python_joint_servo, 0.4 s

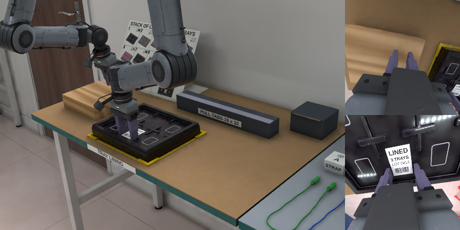R joints -6 19 -80 96 19 -75 62, 93 2 41, 3 0 -100, -1 -100 0, 55. L joints -33 -2 14 113 -24 -68 11, 268 299 102, 21 0 -98, 0 -100 0, 24. Torso joints 652. Base. Camera -727 -1087 732, 62 66 -42, 70 -71 -7
right.servo_j([-0.110, 0.336, -1.392, 1.680, 0.330, -1.313, 1.089])
right.gripper.move(0.055)
left.servo_j([-0.568, -0.033, 0.252, 1.980, -0.422, -1.186, 0.190])
left.gripper.move(0.024)
torso.move(0.652)
base.move(0.000, 0.000, 0.000)

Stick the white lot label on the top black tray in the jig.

right.servo_j([-0.139, 0.324, -1.292, 1.714, 0.275, -1.351, 1.045])
left.servo_j([-0.566, -0.034, 0.254, 1.980, -0.424, -1.187, 0.190])
